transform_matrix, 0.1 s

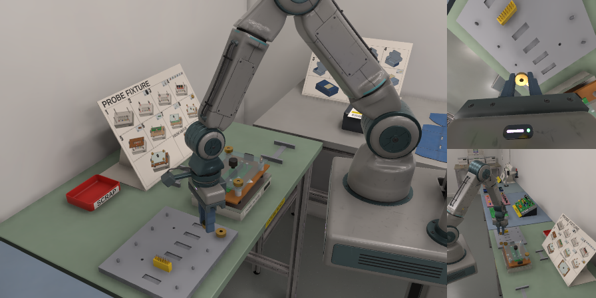R 447 175 90, -1 1 -100, 65 -76 -1, 25. Base. Camera 204 920 725, 23 -84 -48, -97 -26 0
matrix: 0.760 0.650 -0.006 0.447 0.650 -0.760 0.012 0.175 0.003 -0.013 -1.000 0.090; gripper: 0.025
base: 0.000 0.000 0.000

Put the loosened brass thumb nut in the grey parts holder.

matrix: 0.978 0.209 -0.001 0.441 0.209 -0.978 0.012 0.191 0.002 -0.012 -1.000 0.068; gripper: 0.022
base: 0.000 0.000 -0.001
